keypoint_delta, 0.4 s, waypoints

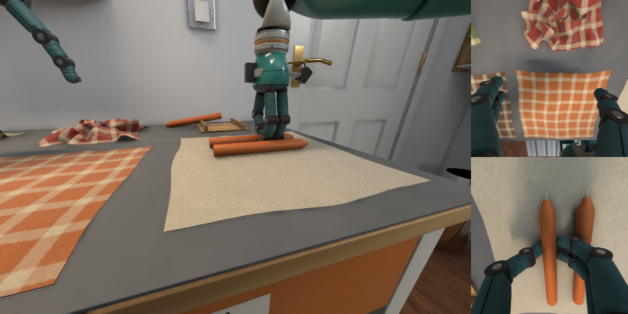R 61 79 341, 0 100 0, 26 1 -97, 16, tips 0 -17 145, 12 16 146, -12 16 146. L -337 -34 282, 0 100 0, 98 0 21, 126, tips 0 75 145, 12 -74 147, -12 -74 147. Base. Head -12 20. Camera 275, 0 34 94, 100 0 0

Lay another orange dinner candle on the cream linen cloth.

R500500500498500506501500494t500496500i500503500m500503500 L500500500 E501500
